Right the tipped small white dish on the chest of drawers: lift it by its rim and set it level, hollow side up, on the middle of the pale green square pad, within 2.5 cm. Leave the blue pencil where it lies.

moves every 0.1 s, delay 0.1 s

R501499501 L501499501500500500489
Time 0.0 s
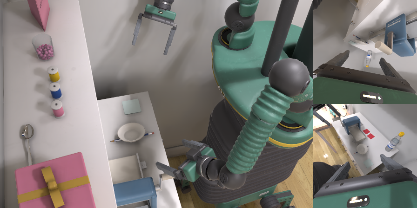C552 R493763520471575441404477519110e573665543 L512785421441555559429500429110e580681413

L499499504498502501500
L497501508495505503481
L495503513491508504500
L493505518488510505489
L492506521486511506500
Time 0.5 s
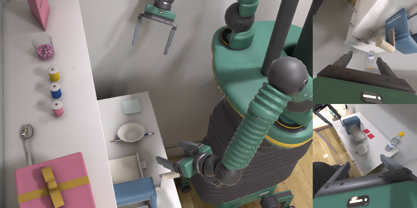C552 R493763520471575441404477519110e573665543 L510786425444558559424491436081e579680414

L492508520486512507489
L493509520486512507500
L493510519486512506489
L493511519486512506500
L493512519486512507490
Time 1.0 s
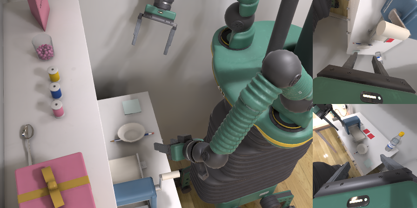C552 R493763520471575441404477519110e573665543 L505792436449567554414466462054e576679419

L493512519486512507500
L493512518486512506489
L493513517486512506500
L493513516486512507489
L493513516486512507500
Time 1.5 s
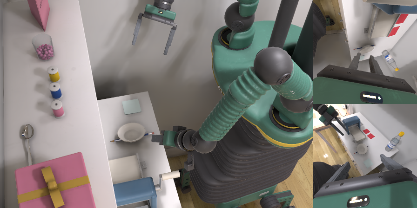C552 R493763520471575441404477519110e573665543 L501799446452574548414449492022e571681422

L493514516485512507500
L493515515485512506500
L492515515486512506500
L491515514486512507500
L491515514486512507500
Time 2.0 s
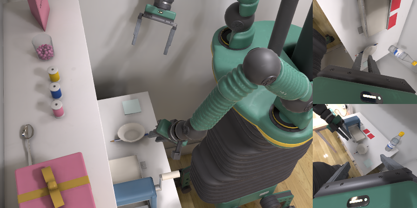C552 R493763520471575441404477519110e573665543 L497807453453579539421442521022e566683424

L491515513486512507500
L491515512486512507500
L491514510487511507500
L492511508488509506500
L494508506491507504500
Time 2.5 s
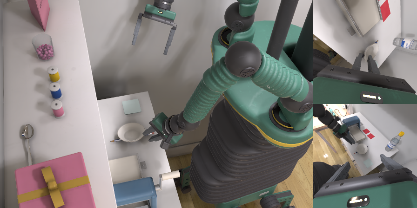C552 R493763520471575441404477519110e573665543 L492816460450581530437442552022e555688438

L497504504494504503500
L499501501497502502500
hold
L501499499500500500500
hold
hold
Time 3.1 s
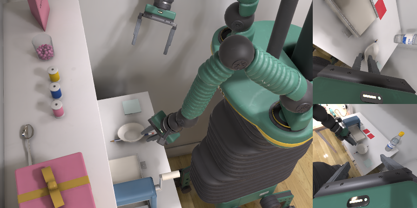C552 R493763520471575441404477519110e573665543 L490818461449582527441444558022e554689442

hold
hold
L502498500
L502497500
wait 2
L501500500
L497507502
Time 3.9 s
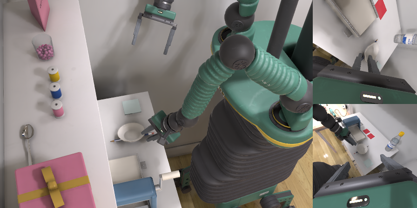C552 R493763520471575441404478519110e573665543 L491818461449582527441444558022e554689442

L493514504
L490519506
L489518506
L492513504
L496507502
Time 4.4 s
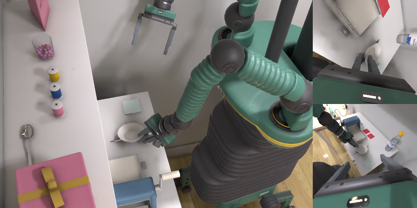C552 R493763520471575441404478519110e573665543 L486826463450582527441444558022e547697445

R502498499 L499502501501500501500
hold
hold
L501498500500500500478
hold
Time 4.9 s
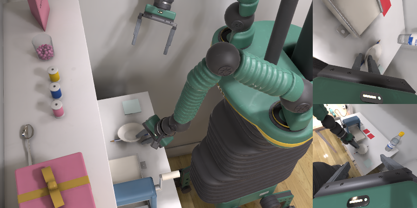C552 R493763520471575441404477519110e573665543 L485828464449581528441443558022e546698445

hold
hold
hold
L501494502500501500500
L501490507501502500500
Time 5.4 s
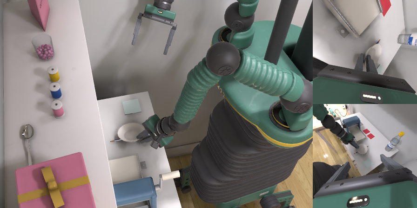C552 R493763520471575441404478519110e573665543 L485827464449581528441443558012e546698445

L499487520504505501500
L497487531507508501500
L497488531507509501500
L498490525506507501500e499504487
L500493515504504501500
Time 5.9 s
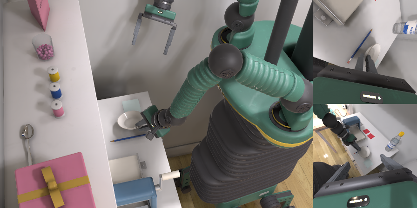C552 R493763520471575441404478519110e573665543 L483822477453578541449438559011e547697441

L501496506
hold
hold
L501498500501500501500
hold
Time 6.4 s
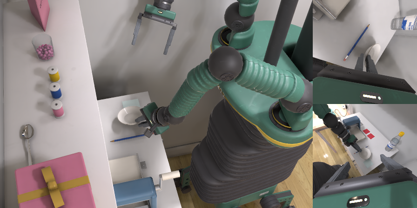C552 R493763520471575441404478519110e573665543 L483821479453577543450436559011e547697440

hold
hold
L500496511503502501500
L498494523506504502500
L497495535509506503500
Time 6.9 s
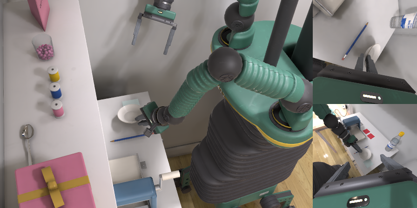C552 R493763520471575441404477519110e573665543 L483821482453575546451434558011e547698440

L496498541511507504500
L497509535511507504500
L499518523509506503500
L500519511505503502500
L501514503
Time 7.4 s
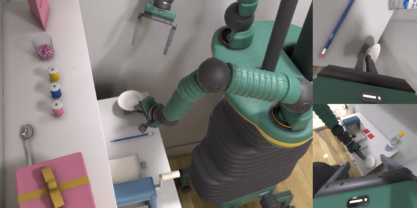C552 R493763520471575441404478519110e573665543 L481825498456564563461423551011e541709439

L501508500
L502505499
hold
hold
hold
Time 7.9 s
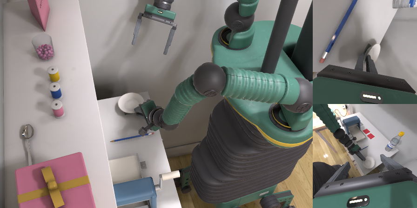C552 R493763520471575441404478519110e573665543 L481830498455564563461423551011e538714440

hold
L501499500500500500510
L501499500500500500506
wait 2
L502497498
L506492494e503495492
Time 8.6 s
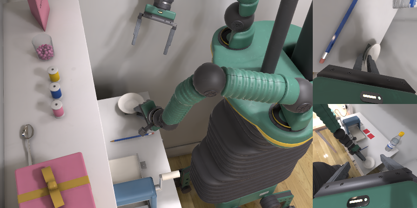C552 R493763520471575441404478519110e573665543 L481830498456564563461423551017e538714440

L510485488500500500512
L514476482
L517469478500501500540
L516463479501501500540
L514460482501500500540
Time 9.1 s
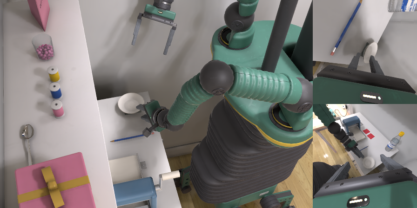C552 R493763520471575441404478519110e573665543 L486821492455564563461423551043e543705435

L511464487500500500540
L507471492500501500538
L504481496
L502489499
L501494500
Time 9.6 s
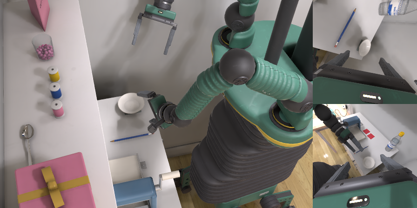C552 R493763520471575441404478519110e573665543 L490805485456564563462423551110e554691432

hold
hold
hold
hold
hold
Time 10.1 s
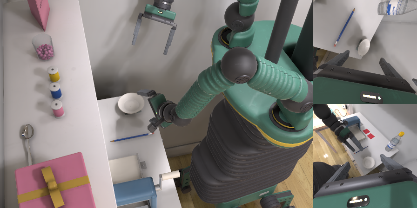C552 R493763520471575441404478519110e573665543 L490804486456564563462423551110e554691432

hold
hold
hold
hold
hold
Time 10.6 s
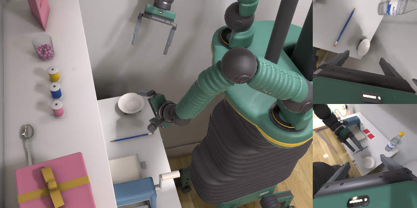C552 R493763520471575441404478519110e573665543 L490804486456564563462423551110e554691432

done
